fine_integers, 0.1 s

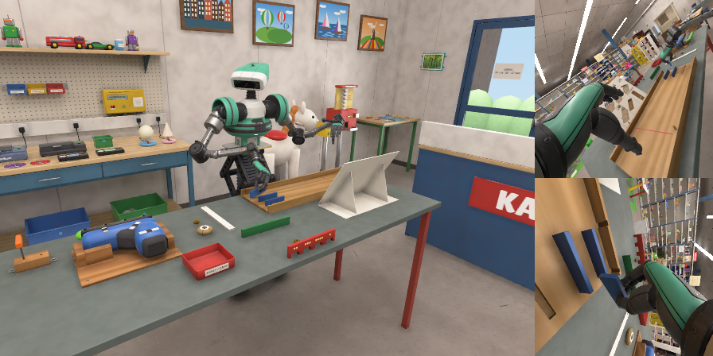R 519 -323 98, 18 -54 -82, 96 29 2, 5, tips 15 36 124, 23 57 126, 6 56 126, -10 42 56, -22 42 51. L 397 363 241, 32 -47 -82, -47 68 -57, 96, tips 15 12 123, 21 -106 124, 4 -106 125, -13 -107 122, -28 -104 102. Base. Camera 1751 -1271 697, -73 60 -33, 63 78 2
51894,-32320,9795,15589,20883,-4591,526,1495,3624,12443,2313,5704,12575,575,5595,12554,-998,4235,5584,-2179,4164,5101,39679,36334,24131,-8472,27115,-8494,9600,1508,1200,12308,2110,-10567,12423,399,-10620,12530,-1254,-10691,12154,-2811,-10439,10221,0,0,0

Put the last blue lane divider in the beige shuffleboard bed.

48216,-28531,10312,17133,19845,-5365,0,1683,4964,11982,2247,5065,12313,542,4861,12201,-1060,4338,5548,-2138,4122,5147,39683,36359,24121,-8473,27111,-8496,9600,1505,1195,12310,2112,-10562,12425,399,-10616,12531,-1257,-10692,12153,-2813,-10437,10222,3,-15,3
